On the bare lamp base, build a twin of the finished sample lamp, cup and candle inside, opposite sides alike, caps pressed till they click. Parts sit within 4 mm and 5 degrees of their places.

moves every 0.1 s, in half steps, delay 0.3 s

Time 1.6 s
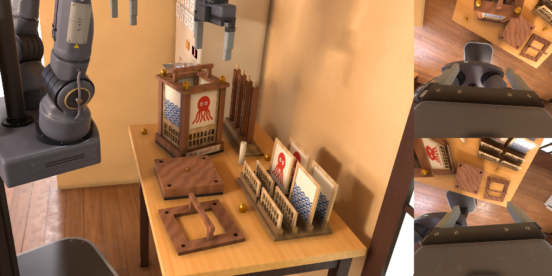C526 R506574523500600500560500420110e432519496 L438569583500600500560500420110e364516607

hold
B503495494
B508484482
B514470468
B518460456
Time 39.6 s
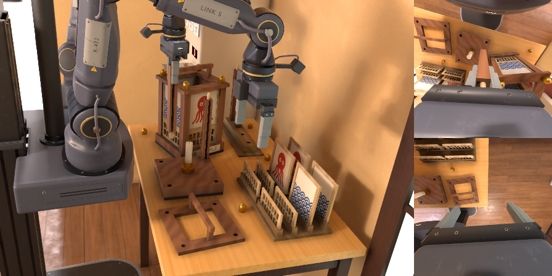C526 R528601460500600500532500405110e453520453 L475612561500600501467499594024e414517594

L494542500
L496520500500500500500
L496504501
hold
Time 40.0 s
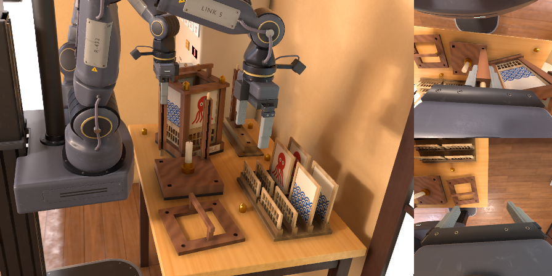C526 R528601460500600500532500405110e453520453 L471626562499600500474500597024e419518594

hold
L498508501
L497518499
L496522500
L498518501
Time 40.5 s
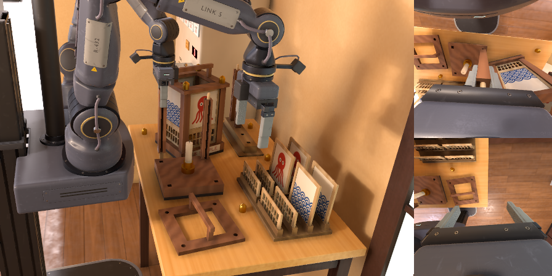C526 R528601460500600500532500405110e453520453 L471628562499600500474500597024e421518593

L498520501
L498522501
L496524501
L496520501
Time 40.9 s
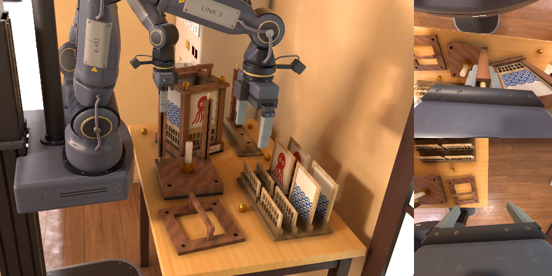C526 R528601460500600500532500405110e453520453 L471633562500600500474500597024e425519592

L498510501
hold
L498502501
hold
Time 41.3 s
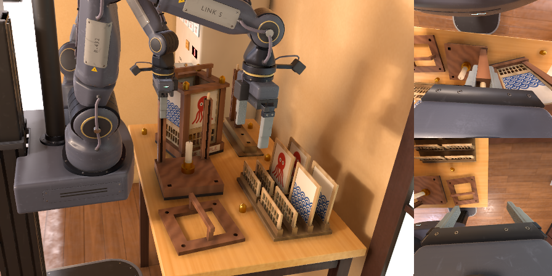C526 R528601460500600500532500405110e453520453 L471637562500600500474500597024e429519591

L498502501500500500520
hold
hold
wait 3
L497496499
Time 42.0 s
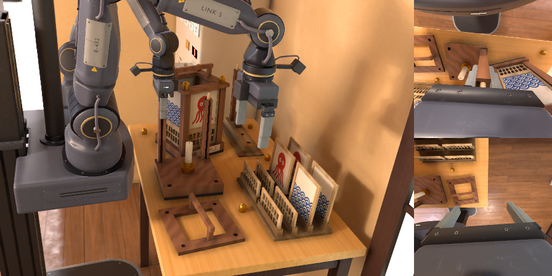C526 R528601460500600500532500405110e453520453 L471638562499600500474500597036e429519590

L498482501
L498464501
L498454501
L496450500
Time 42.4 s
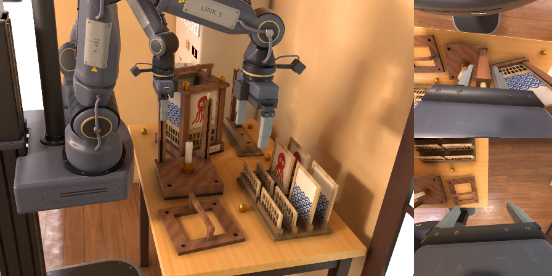C526 R528601460500600500532500405110e453520453 L471637562499600500474500597044e429519590

L496448501
L498446501
L498448501
L501448504500496500500
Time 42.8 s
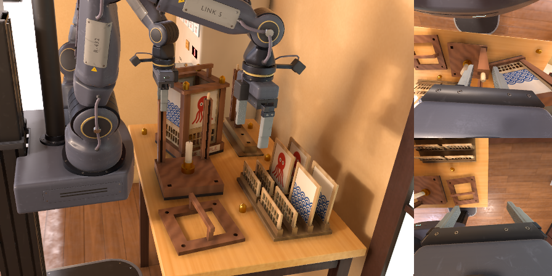C526 R528601460500600500532500405110e453520453 L471627562500600500474500597044e419518594

L513444517500480500500
L528444535499462503500
L540464551498444505500
L548488559497434503500
